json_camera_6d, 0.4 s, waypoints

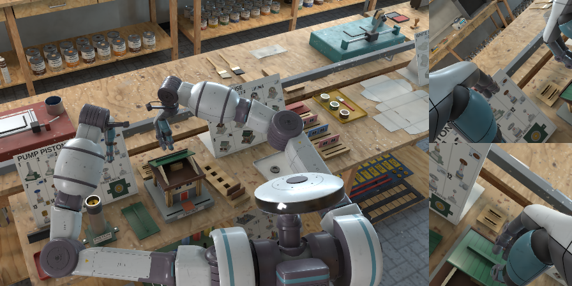R -184 9 1831, 22 95 23, -46 -11 88, 17, tips 21 39 153, 34 77 155, 9 77 154. L -392 9 1713, -3 75 66, 16 65 -74, 119, tips 22 14 152, 30 -130 154, 6 -130 154. Camera 1449, 3 -75 -66
{"right": {"position": [-0.184, 0.009, 1.831], "rotation": [-0.860, 0.301, -0.413, -0.461, -0.109, 0.881], "gripper": 0.017, "thumb": [0.021, 0.039, 0.153], "index": [0.034, 0.077, 0.155], "middle": [0.009, 0.077, 0.154]}, "left": {"position": [-0.392, 0.009, 1.713], "rotation": [0.987, -0.087, 0.136, 0.160, 0.653, -0.740], "gripper": 0.119, "thumb": [0.022, 0.014, 0.152], "index": [0.030, -0.130, 0.154], "middle": [0.006, -0.130, 0.154]}}

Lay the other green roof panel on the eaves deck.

{"right": {"position": [-0.201, 0.016, 1.789], "rotation": [-0.697, 0.401, -0.595, -0.678, -0.098, 0.728], "gripper": 0.018, "thumb": [0.021, 0.039, 0.153], "index": [0.034, 0.076, 0.155], "middle": [0.009, 0.076, 0.155]}, "left": {"position": [-0.391, 0.009, 1.713], "rotation": [0.987, -0.087, 0.137, 0.160, 0.653, -0.740], "gripper": 0.119, "thumb": [0.022, 0.014, 0.152], "index": [0.030, -0.130, 0.154], "middle": [0.006, -0.130, 0.154]}}
